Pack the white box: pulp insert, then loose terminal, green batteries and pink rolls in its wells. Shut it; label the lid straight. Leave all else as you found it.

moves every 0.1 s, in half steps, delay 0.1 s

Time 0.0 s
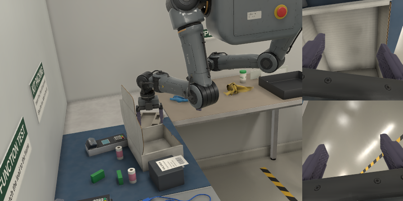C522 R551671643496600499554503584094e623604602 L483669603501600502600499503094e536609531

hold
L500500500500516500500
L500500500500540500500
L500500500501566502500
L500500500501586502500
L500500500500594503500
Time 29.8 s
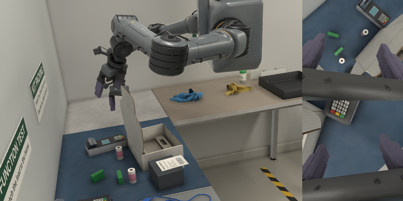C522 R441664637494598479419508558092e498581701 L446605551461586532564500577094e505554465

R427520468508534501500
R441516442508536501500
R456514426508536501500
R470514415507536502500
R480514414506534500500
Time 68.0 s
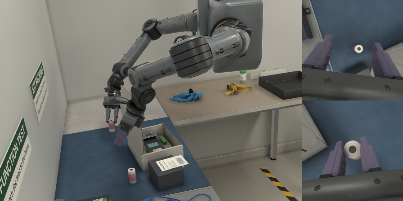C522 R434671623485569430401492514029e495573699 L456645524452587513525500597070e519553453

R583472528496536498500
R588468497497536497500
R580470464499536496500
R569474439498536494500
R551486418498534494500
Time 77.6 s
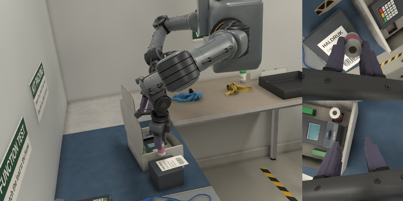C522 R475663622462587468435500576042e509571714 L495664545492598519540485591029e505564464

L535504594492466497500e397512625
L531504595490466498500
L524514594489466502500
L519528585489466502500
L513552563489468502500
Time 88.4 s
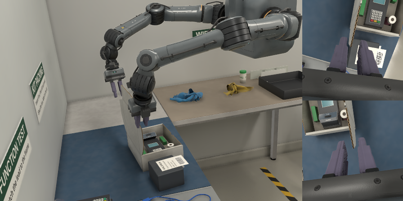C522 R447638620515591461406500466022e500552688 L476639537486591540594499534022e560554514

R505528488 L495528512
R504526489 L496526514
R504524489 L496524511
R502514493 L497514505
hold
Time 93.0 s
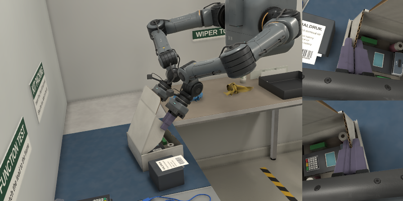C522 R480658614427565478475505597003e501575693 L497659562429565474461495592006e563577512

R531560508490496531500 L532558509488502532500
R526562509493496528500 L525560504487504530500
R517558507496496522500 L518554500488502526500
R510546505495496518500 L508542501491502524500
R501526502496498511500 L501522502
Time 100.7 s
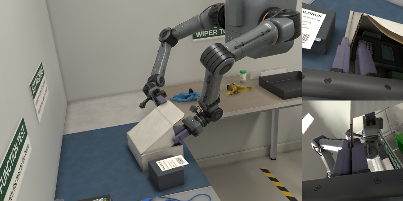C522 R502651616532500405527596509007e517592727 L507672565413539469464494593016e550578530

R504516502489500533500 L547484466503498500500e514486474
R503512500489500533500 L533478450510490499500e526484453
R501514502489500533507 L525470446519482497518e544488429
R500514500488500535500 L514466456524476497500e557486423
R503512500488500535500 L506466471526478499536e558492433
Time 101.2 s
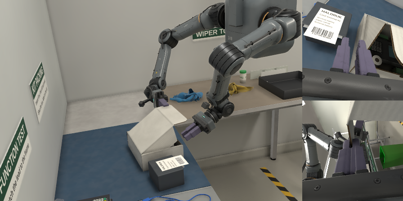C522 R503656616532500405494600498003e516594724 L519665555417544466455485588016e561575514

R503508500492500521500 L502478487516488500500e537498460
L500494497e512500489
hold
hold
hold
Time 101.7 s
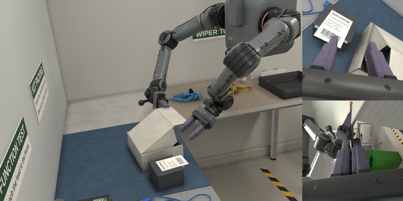C522 R503657616532500405482598494007e516595723 L519661552420547463448477583052e566575509

R500504500497500508500 L498490501507494499504
R500508500495500518500 L496478501517488498510
R499512498493500525500 L497472500521486497500
R499512498491500529500 L494468502523484499514
R499510498491500526500 L494470502520484498500
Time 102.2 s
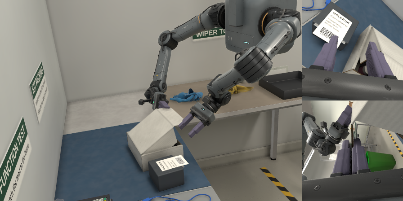C522 R503658616532500405472595490007e515595722 L518657553423552463442469576052e575579502

R499510498493500522500 L495474504517488498500
R497510500493500522500 L491474511520488498500
R496510498493500522500 L485470519521488500500
R496510498491500524500 L486472523520486498500
R495510497490500528500 L481470530523484499500e545598551
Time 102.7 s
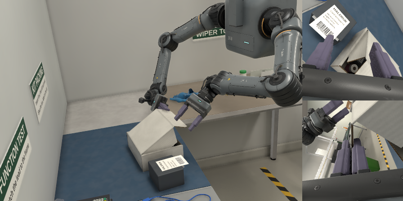C522 R503661616532500405451586483007e515597719 L517650555430562464432458560066e599600498

R493512498490500531500 L479472534526482496500e527596567
R492512497491500532500 L478474541527482495500e505588578
R492512497489500533500 L479480548529480496500e486574584
R489512496488500535500 L478486551529478496500
R489512496489500533500 L477490552527478495500
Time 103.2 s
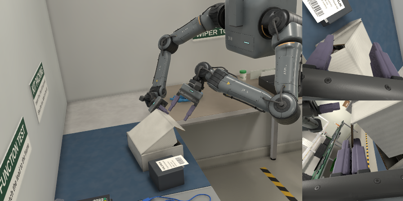C522 R501665616533500405427564475007e515601714 L511643566441575470420449532066e603629523

R490510495491500529500 L478496554526478493500
R492508497493500525496 L480498555526476493500
R495504497495500515500 L483500553526476496500
L483502550526476496500
L484504549524474494500
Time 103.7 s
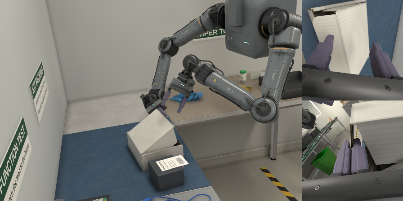C522 R499666615533500406416546471006e515603712 L506642580450584478414449503066e595635538

L484504549523474496500
R503498500498500501506 L488514540520478496500
L494514521511488498500
hold
L502502499
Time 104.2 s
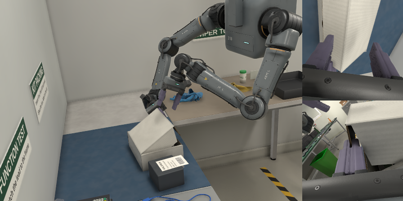C522 R498667615532500405416546472002e515603712 L502644591458589485414455475066e589636550

hold
hold
R500500500500500500500
hold
hold
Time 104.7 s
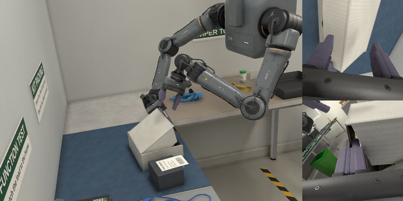C522 R498666615531500405416546472007e515603712 L502645590457589485414455476066e589636549

hold
hold
R503500500505500490503 L497542508504496499500
R505496503508498479507 L493582514507492499500
R508494503510498472500 L498582510504494499500
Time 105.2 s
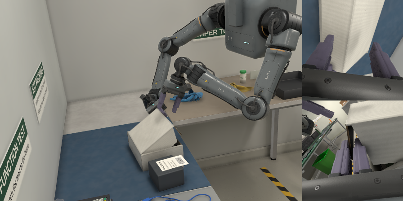C522 R499666615532500405419551473014e515602713 L502651592458590486414456473066e591637550

R505494503511500467505 L500556503
R505494503512500465500 L500528500
R504492505511500467500
R503492503509500471503 L499502498
R504496505509500476500
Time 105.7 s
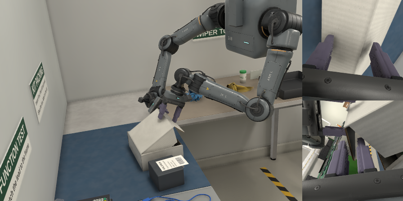C522 R500664616532500405439576479022e515600716 L502661593459590486415456471066e595639550

R496498525505500485500
R482498546503502495500
R466500540508506501500
R450500522517508504492
R430498503524512503500
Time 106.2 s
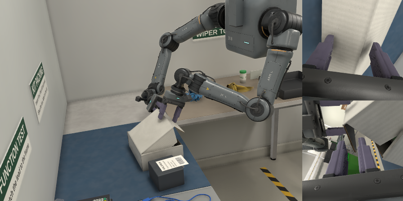C522 R495664624529505405445583487022e516598722 L502662593459590486415457471066e595639551

R414494490530516503485
R412494479531516505500
R418496471531514505492
R427498463534516505500
R436498458532516506500e476458470
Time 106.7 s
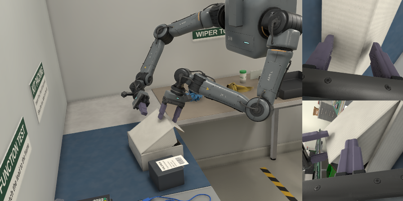C522 R473663619515532407442580518000e510585719 L502662593459590486415457471066e595639551

R446504451532516506500e477468462
R452510446532516506500
R457514442531516508500
R461518441531516508500e483488438
R470526439531516508500
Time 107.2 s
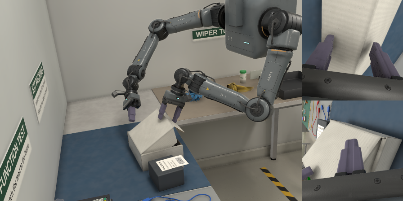C522 R458666603497562421443564552000e502576703 L502662593459590486415457471066e595639551

R471530437531518508500
R473532436531518508500
R476534436531518508500
R479538436531520508500
R483538438529520506500
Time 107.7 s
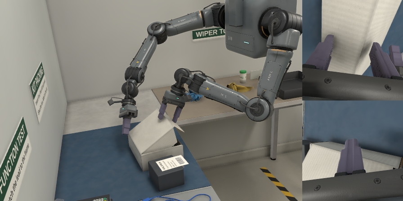C522 R451674587482579442449544574000e500576682 L502662593459590486415457471066e595639551

R488534447524516506500
R493530458518512505500
R497520479510508502500
hold
hold
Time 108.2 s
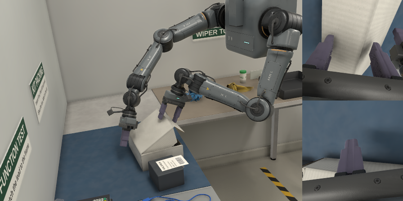C522 R449682576473587458458529586000e507581656 L502661592459590486415457471066e595639551

hold
R514502507
R526504514501502502500
R530506516500504500500 L500504500498500504500
R528504513 L500508500498502507500
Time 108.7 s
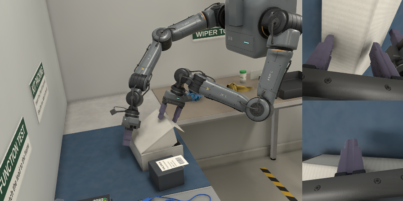C522 R454683579472587459459528587000e505580661 L502662593458590486415456471066e595639550

R518502508500502500500 L493512498498504507500
L485516495497502505500
L478516493500502500500
L476514491502500493500
L478516493
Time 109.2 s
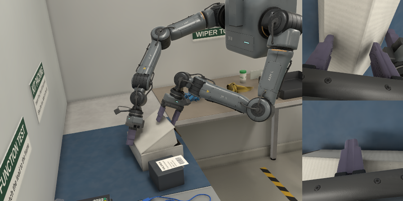C522 R456683580472587459460528587000e504579663 L498665592457589487415455473066e595639552

L481522493
L489526496498500504500
L499526498497500508500
L507524502497500508500
L513520502
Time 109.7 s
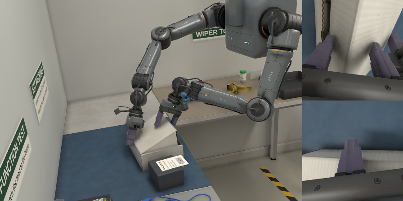C522 R456683580472587459460528587000e504579663 L497671591455588486416453473066e595639551

L521516506502500499500
L526514509502500496500
L526526509500502494500
L522538507
L519544507
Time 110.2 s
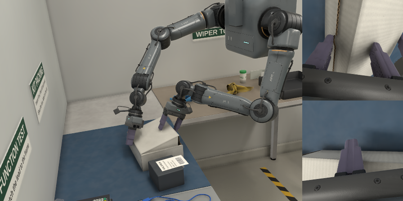C522 R456683580472587459460528587000e504579663 L501676592456589486415454473067e599640549

L515540505
L510534502
L507526502
L505516503
hold
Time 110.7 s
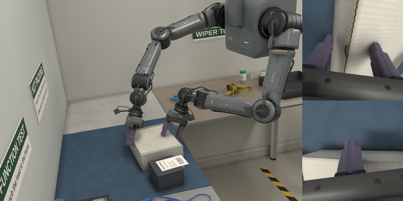C522 R456683580472587459460528587000e504579663 L503684593456589486415454473066e601640548

hold
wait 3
R503502503
hold
hold
hold
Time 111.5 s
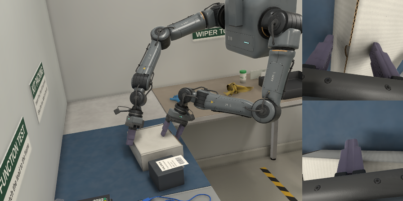C522 R456683580472587459460528587000e504579663 L503684593455588486416453473067e601640548

R486498496500506497500 L508482503
R472494493499516496500 L513458499502500499500
R474492491499526493500 L519452476499500508500
R482490495499532490500 L529460451495500518491
R493490495496534490500 L538470432491500526500
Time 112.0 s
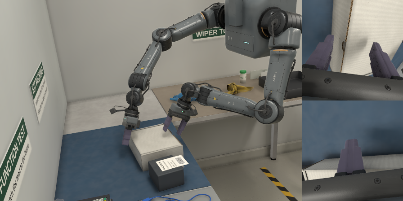C522 R451681579470588463474530592000e506581660 L506676590452586486418450474066e602639544

R497488497496536490500 L543478422492500531471e503420356
R500486500498534491500 L542482420494500529500e488406372
R506486500496530493500 L537486424494500529470e476412406
R508486503496530493500 L532490418492500531500e483430438
R514484507496534493500 L531496408490498531500e508454455
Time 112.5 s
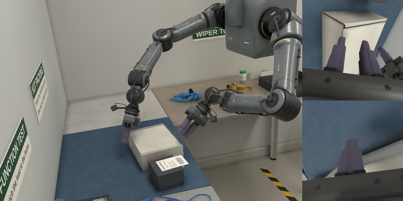C522 R451678579467590470510535593000e506581658 L518670566427565480438424479026e601615507

R517482504493536492500 L527498401488496532500e532474467
R518480503493534492500 L523498402488494532500e548488476
R518480503493534492500 L519500419488494529500e555502486
R518480503493536492500e498492504 L517500440489496523500e550512499
R518482505492536494500 L512500465492496515500e532512503
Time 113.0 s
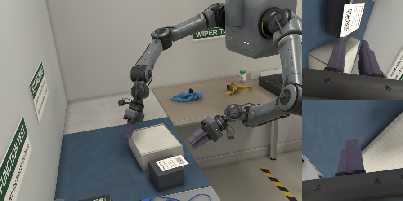C522 R456672579464590476543539581000e505579660 L525669543413541471462409486026e613612501

R517480504492534494500 L504500486
R517482504492534494500 L499500498
R517480501490536495500
R520480501490536498500
R518482503490536498500
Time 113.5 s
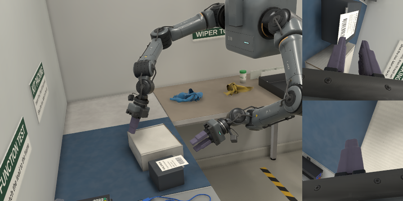C522 R461666580460590481569543558000e504580662 L525669541413538469464407487026e614612502

R517482504490536498500
R517480504490534498500
R515482502490532498500
R513486502493528498500
R508490501496518498500
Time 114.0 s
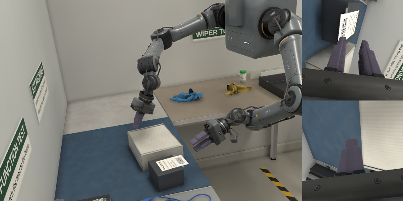C522 R466661581457589486584545529000e505582662 L525670541413538469464407487026e614612502

hold
hold
L498502501498500501500
L494510500496500511500e508520515
L490520498493500519500e514536528
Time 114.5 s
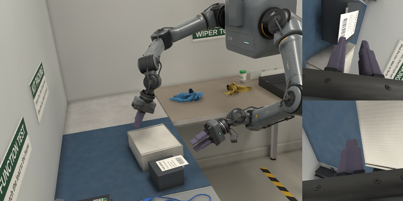C522 R466661581457589487585545526000e505582662 L524670541411534469468406488026e615614503

L490530498490500525500e514548541
L487532498490500531500e512554550
L487532498490500531500e508554557
L486532496491498529500e506552561
L478526493493500522500e502540551
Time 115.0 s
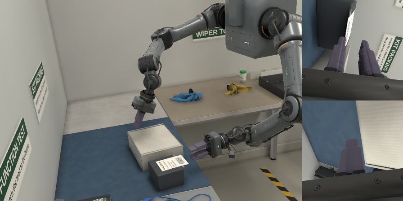C522 R466661581457589487585545526000e505582662 L521679540406506467494400497026e618629518

L468516491495500512500e499526535
L464508486e501516523
L468504488e502508514
L482504492e501504507
hold
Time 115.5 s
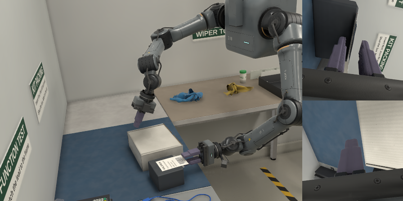C522 R466661581457589487585545526000e505582662 L513682537406500466500400500026e618633524

hold
L500498500500500500474
L500498500
hold
hold
hold
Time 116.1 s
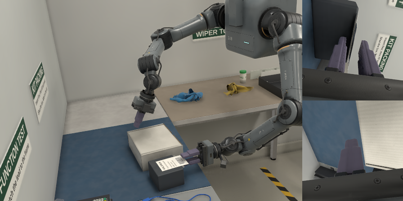C522 R466661581457589487585545527000e505582662 L513682537406500466500400500018e618633524

hold
hold
hold
L508478503e515494490
L515458508e531490481
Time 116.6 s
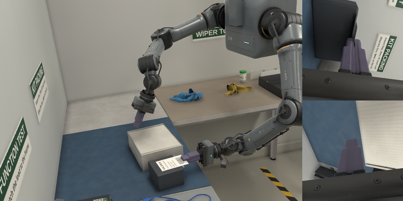C522 R466661581457589487585545527000e505582662 L513682537406500466500400500000e618633524

L513458521502500496500e533492487
L498462534502502493500e523500499
L476464561502502496500e497512518
L462470584502500496500e476526542
L457476599502500496500e477536565
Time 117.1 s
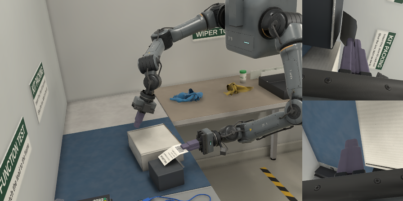C522 R466661581457589487585545526000e505582662 L513671545406504467496400499000e623633523

L457484599502502496500e477536574
L461492598503502492500e467530572
R502500499 L460500599505502488500e459524571
L457504599504504486500
L460506597504504486500
